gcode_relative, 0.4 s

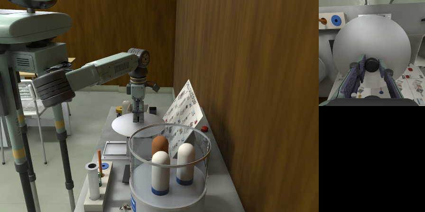R 561 59 180, 0 0 -100, -27 96 0, 32. Base. Camera 930 -914 670, -25 88 -39, 96 28 2

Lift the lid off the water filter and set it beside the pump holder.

G91 G1 X-0.7 Y0.5 Z-25.8 A0.0 B0.0 C0.0 S22.1
